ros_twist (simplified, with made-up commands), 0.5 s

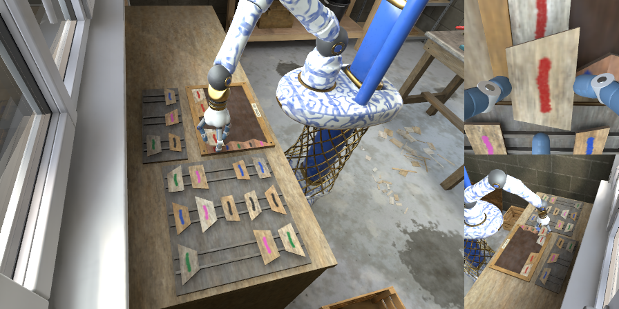R 520 171 53, 3 11 -99, -86 51 4, 64, tips 0 -38 147, 34 19 147, -38 21 146. Base. Camera 699 837 781, -23 -61 -76, -96 25 10

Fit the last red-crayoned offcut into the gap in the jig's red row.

twist: {linear: {x: -0.017, y: -0.211, z: -0.010}, angular: {x: 0.17, y: -0.03, z: 0.01}}
gripper: {position: 0.049}
thumb: {thumb_x: 0.000, thumb_y: 0.000, thumb_z: 0.000}
index: {index_x: 0.000, index_y: 0.000, index_z: 0.000}
middle: {middle_x: 0.000, middle_y: 0.000, middle_z: 0.000}
cmd_vel: {linear: {x: 0.000, y: 0.000}, angular: {z: 0.000}}
